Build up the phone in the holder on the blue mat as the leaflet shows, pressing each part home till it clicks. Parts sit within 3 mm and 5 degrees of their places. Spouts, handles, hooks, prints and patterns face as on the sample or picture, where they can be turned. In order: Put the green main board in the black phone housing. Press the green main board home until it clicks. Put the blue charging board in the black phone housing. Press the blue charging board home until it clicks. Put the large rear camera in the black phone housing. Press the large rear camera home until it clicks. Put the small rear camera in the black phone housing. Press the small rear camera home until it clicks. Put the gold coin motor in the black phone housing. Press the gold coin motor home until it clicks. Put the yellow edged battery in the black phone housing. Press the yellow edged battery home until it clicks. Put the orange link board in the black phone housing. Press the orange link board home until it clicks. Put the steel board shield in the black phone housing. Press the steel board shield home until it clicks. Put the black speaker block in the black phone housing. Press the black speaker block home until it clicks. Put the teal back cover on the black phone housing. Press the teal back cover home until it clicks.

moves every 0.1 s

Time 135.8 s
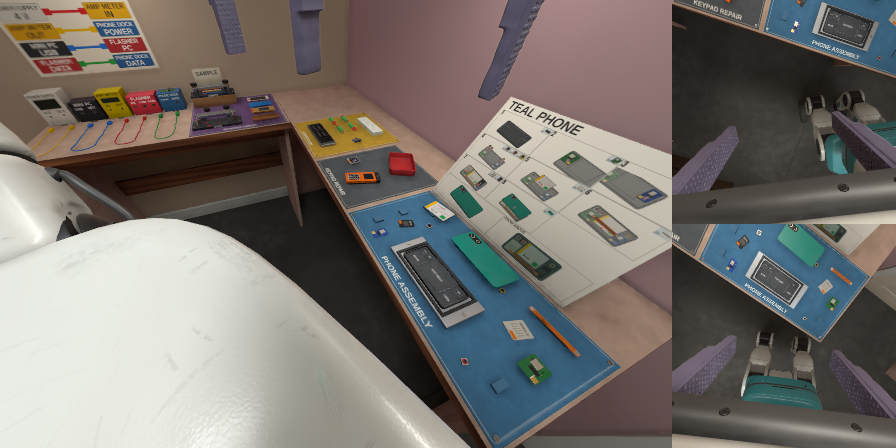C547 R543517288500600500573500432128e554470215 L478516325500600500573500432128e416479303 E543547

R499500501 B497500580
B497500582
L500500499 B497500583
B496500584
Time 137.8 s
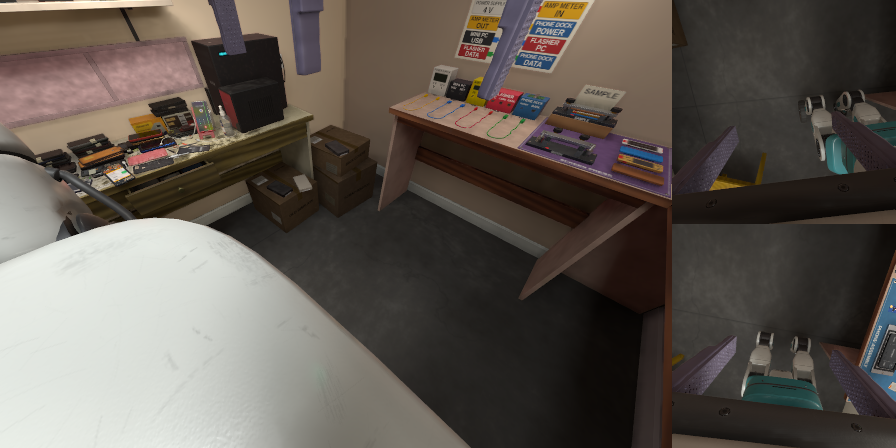C547 R543517288500600500573500432128e554470215 L478516324500600500573500432128e415479302 E543547

B498500544
R501500500 L501500500 B498500539
B499500534
B499500529
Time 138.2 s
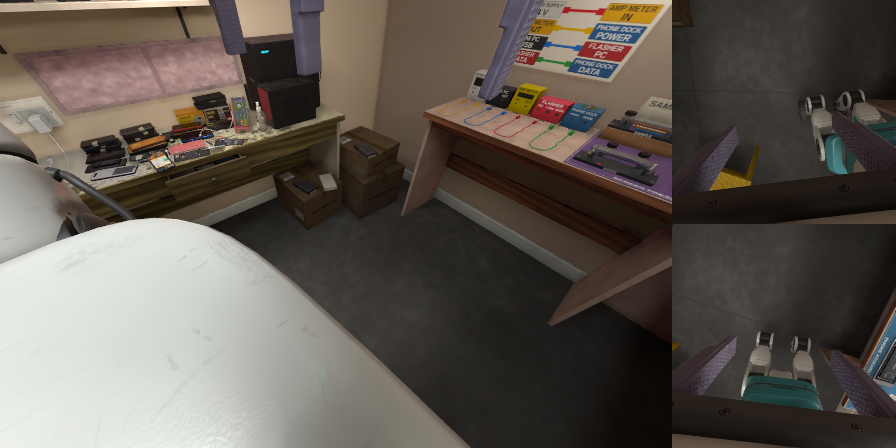C547 R543517288500600500573500432128e554470216 L478516324500600500573500432128e415479301 E543547

B499500524
R500500499 B499500519
L501500500 B500500513
B500500507
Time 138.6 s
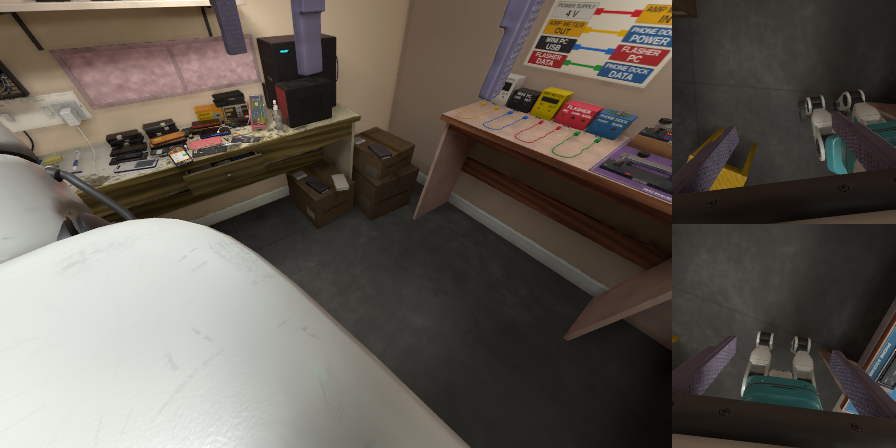C547 R543517288500600500573500432128e554470216 L479516324500600500573500432128e414479300 E543547

R501500500 B502500502
B509500498
B521500496
B534500495
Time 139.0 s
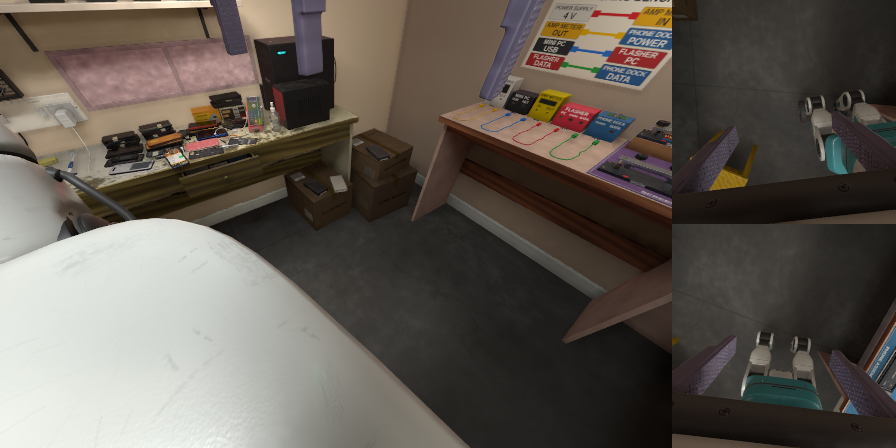C546 R543517288500600500573500432128e553470216 L479516324500600500573500432128e413479299 E543547

B545500494
B554499492
B560499491
B562500490
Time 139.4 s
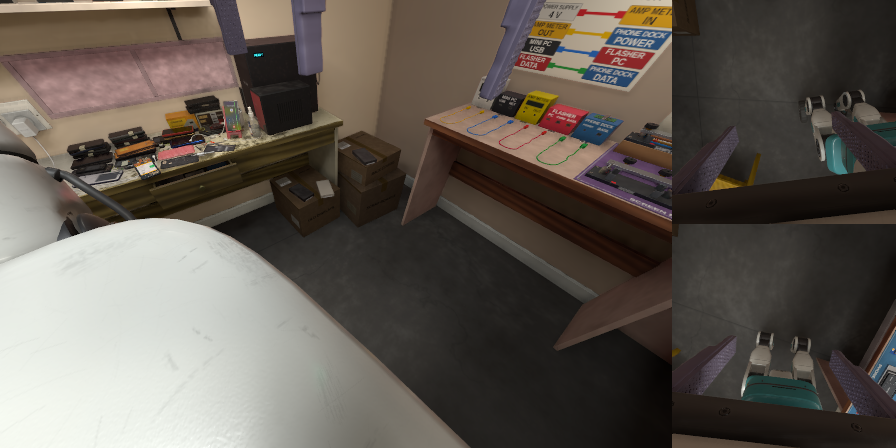C547 R543517288500600500573500432128e552469214 L479516324500600500573500432128e411479298 E543547

B562500490
B560499491
B556499492
B548500493
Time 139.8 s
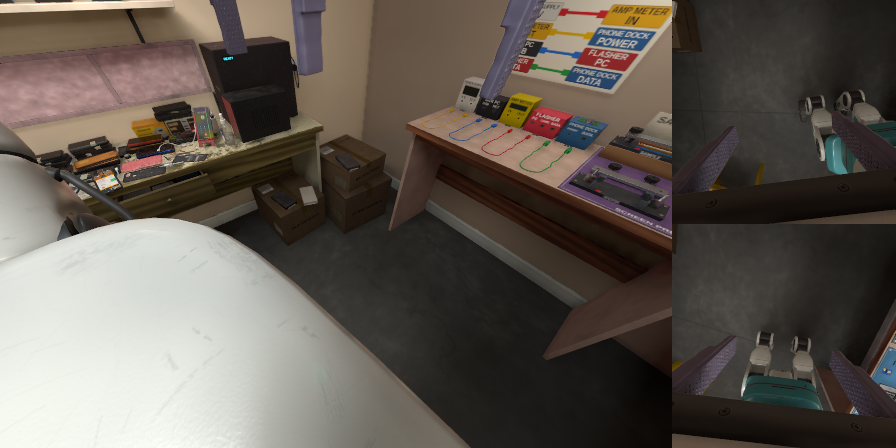C547 R543517288500600500573500432128e552469214 L479516324500600500573500432128e412479298 E543547

B538500494
B527500496
B515500498
B504500498
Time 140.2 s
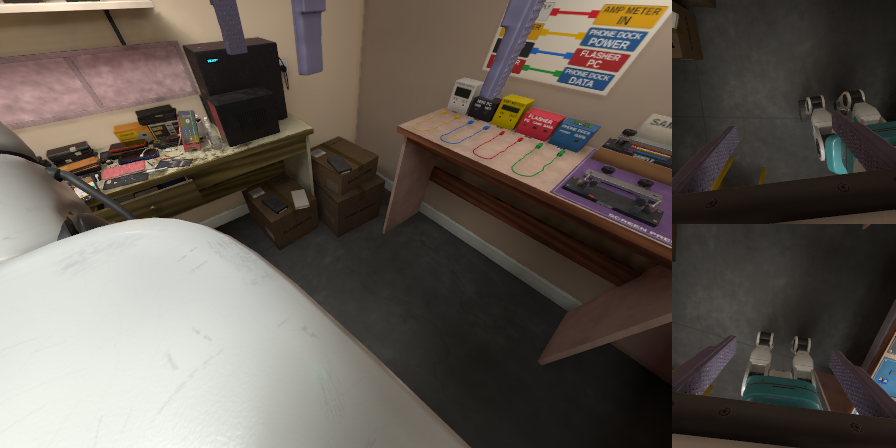C547 R543517288500600500573500432128e554469216 L479516324500600500573500432128e414479300 E543547

B499500494
B500500489
B501500482
B502500476
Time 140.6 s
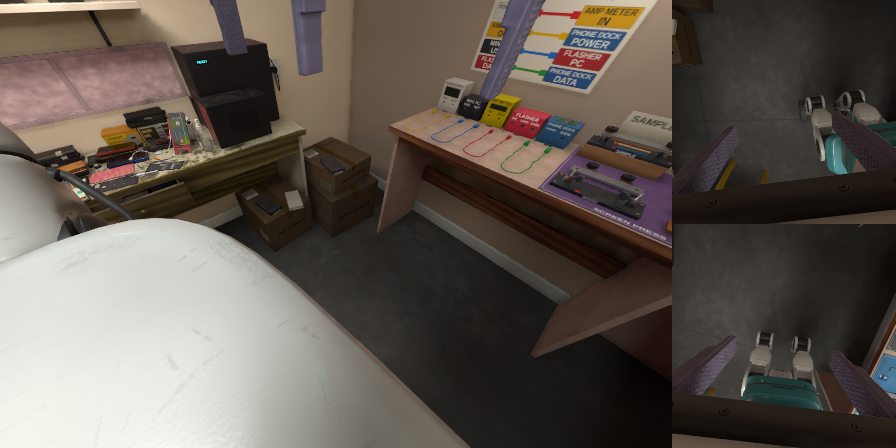C547 R543517288500600500573500432128e554469217 L479516324500600500573500432128e413479299 E543547

R501500500 L501500500 B502500469
B503500464
B503500458
B503500453
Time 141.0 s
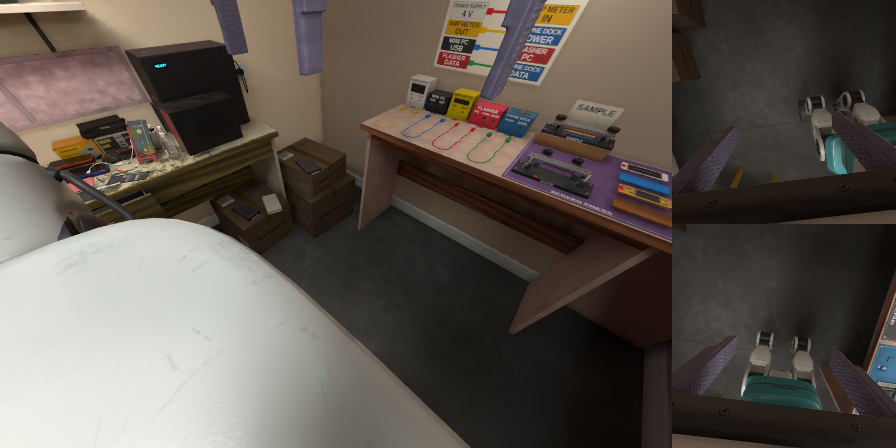C547 R543517288500600500573500432128e554469217 L479516324500600500573500432128e413479299 E543547

B503500447
R500500499 B503500442
L501500500 B503500438
B504499434
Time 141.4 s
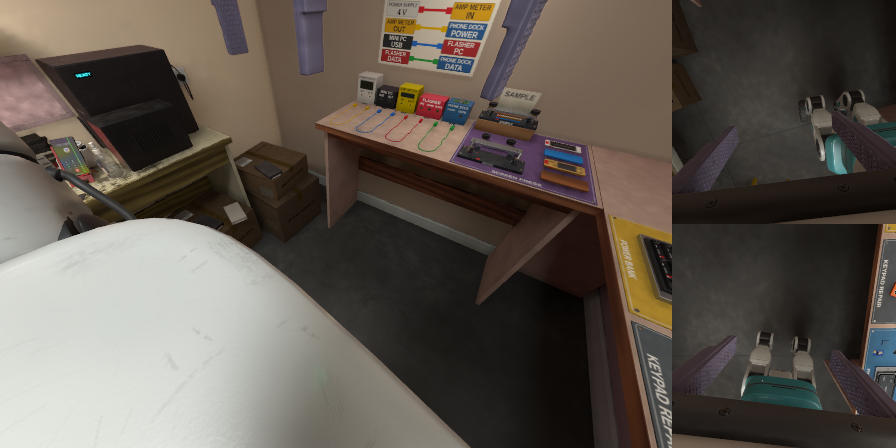C547 R543517288500600500573500432128e554469218 L479516324500600500573500432128e412479298 E543547

B504499430
B504500427
B504500424
R500500500 B504500422
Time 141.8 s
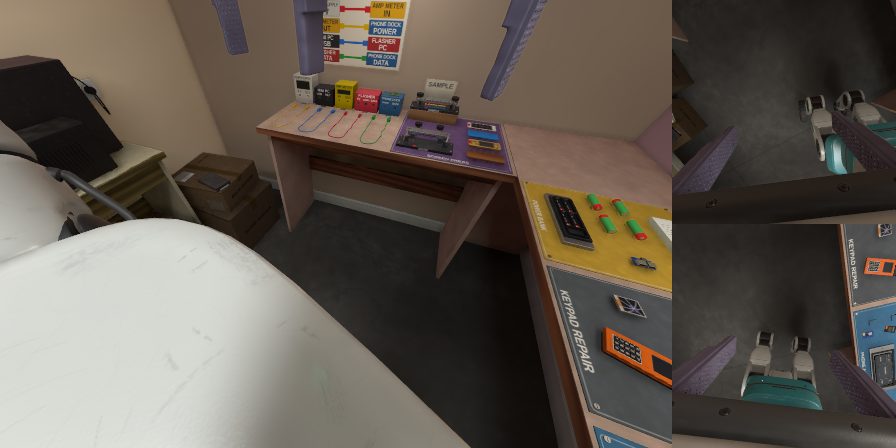C547 R543517288500600500573500432128e554469218 L479516324500600500573500432128e412479298 E543547

B504500420
B505500418
B505499417
B505499417
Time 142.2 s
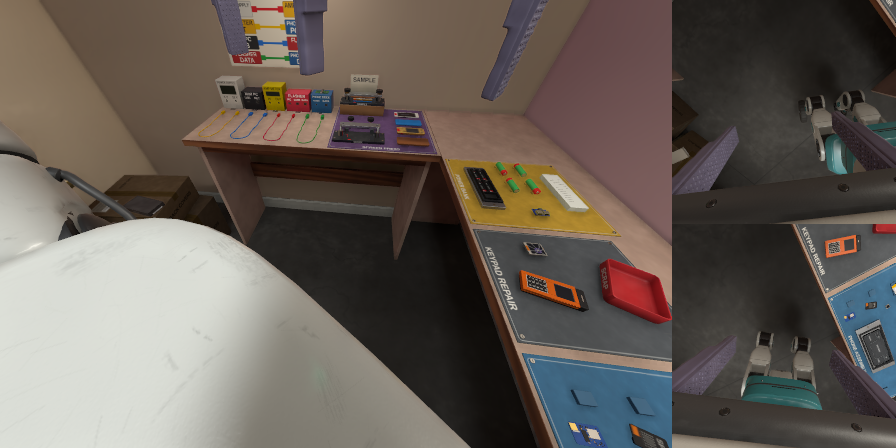C547 R543517288500600500573500432128e554469218 L479516324500600500573500432128e412479298 E543547

B504500416
B504500417
L500500500 B505500418
B505499419
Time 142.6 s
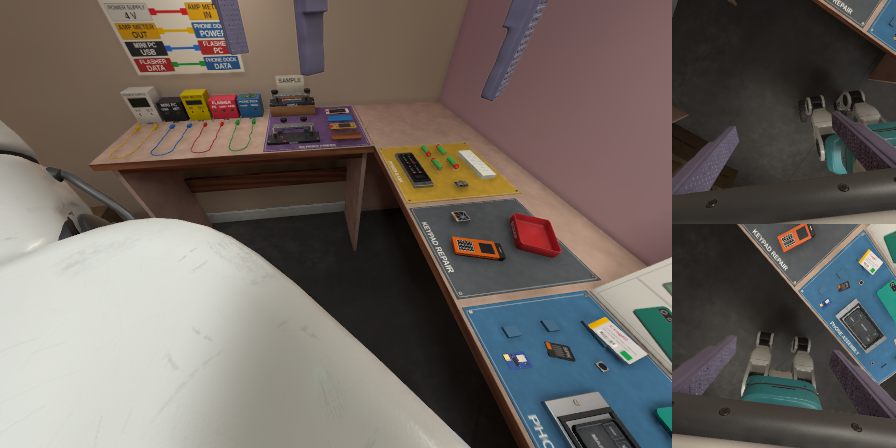C547 R543517288500600500573500432128e554469218 L479516324500600500573500432128e412479298 E543547

B504499421
B504500424
B504500427
B504500430
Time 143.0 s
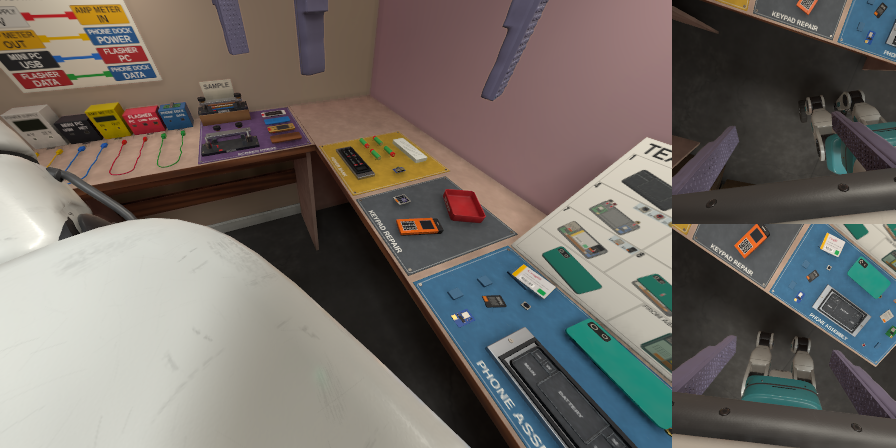C547 R543517288500600500573500432128e554469218 L479516324500600500573500432128e412478298 E543547

R500500500 B504500433
B504500437
L499500500 B503500442
B503500447
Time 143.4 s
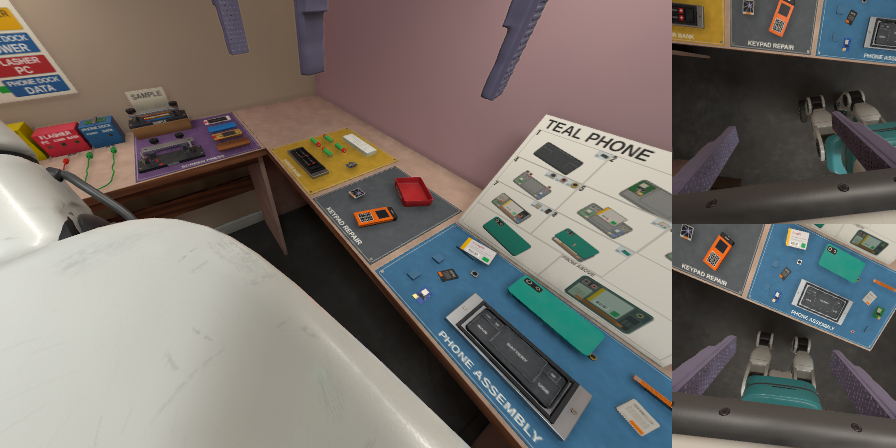C547 R543517288500600500573500432128e554469217 L479516325500600500573500432128e413479299 E543547

B503500452
B502499457
B502499463
L499500499 B502500469
